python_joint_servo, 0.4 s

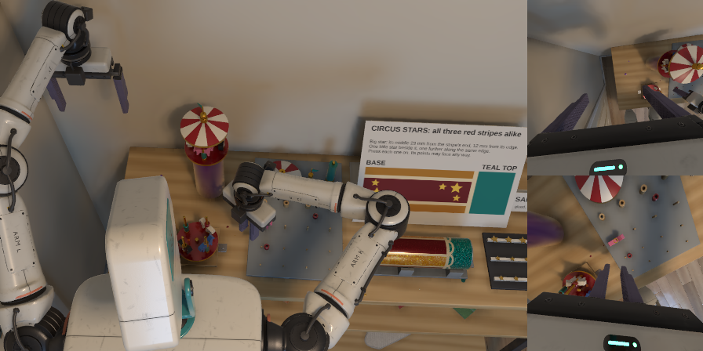R joints 94 38 -99 113 -90 83 -64, 406 -135 95, 0 0 -100, -66 -75 0, 26. L joints 133 14 -132 44 -42 103 -160, 560 215 398, 0 0 -100, 0 -100 0, 128. Torso joints 333. Base. Camera -253 -147 1483, 51 -1 -86, 2 -100 3
right.servo_j([1.638, 0.661, -1.726, 1.966, -1.571, 1.447, -1.116])
right.gripper.move(0.026)
left.servo_j([2.320, 0.238, -2.303, 0.761, -0.732, 1.795, -2.799])
left.gripper.move(0.128)
torso.move(0.333)
base.move(0.000, 0.000, 0.000)

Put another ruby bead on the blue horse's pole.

right.servo_j([1.564, 0.781, -1.765, 2.014, -1.665, 1.396, -0.606])
